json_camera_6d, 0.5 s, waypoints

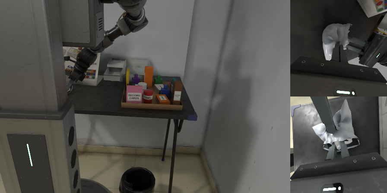R -420 -50 1132, -60 75 28, -9 -41 91, 14. L -467 -67 1110, 57 73 39, 82 -55 -16, 2. Base. Camera 1193, 6 -91 -41
{"right": {"position": [-0.420, -0.050, 1.132], "rotation": [-0.794, -0.517, -0.319, -0.095, -0.413, 0.906], "gripper": 0.014}, "left": {"position": [-0.467, -0.067, 1.110], "rotation": [-0.095, -0.410, 0.907, 0.818, -0.551, -0.163], "gripper": 0.002}, "base": [0.000, 0.000, 0.000]}

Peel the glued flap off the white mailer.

{"right": {"position": [-0.388, -0.100, 1.113], "rotation": [-0.867, -0.413, -0.278, -0.096, -0.409, 0.907], "gripper": 0.009}, "left": {"position": [-0.468, -0.067, 1.109], "rotation": [-0.095, -0.409, 0.907, 0.819, -0.550, -0.162], "gripper": 0.003}, "base": [0.000, 0.000, 0.000]}
